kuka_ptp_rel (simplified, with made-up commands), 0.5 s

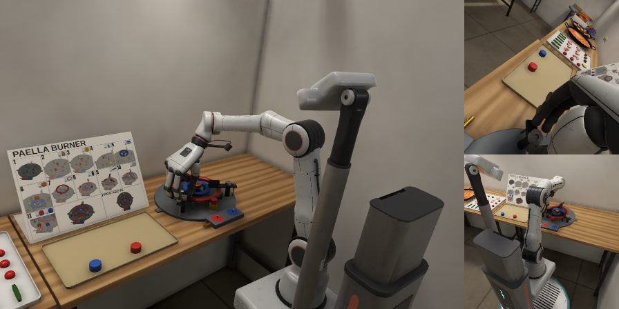R joints -9 12 95 10 93 -130, 525 206 88, 0 0 -100, -19 98 0, 31, tips 23 38 177, 33 91 178, 9 91 177, -14 58 89, -30 57 80. Torso joints 301. Base. Camera -480 796 760, 72 -57 -39, -58 -81 12

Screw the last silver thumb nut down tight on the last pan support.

PTP_REL {A1 -1.23, A2 -1.80, A3 2.19, A4 0.75, A5 -1.34, A6 1.26}
GRIP(19.1)
SET_thumb({thumb_x -0.7, thumb_y 1.8, thumb_z -0.9})
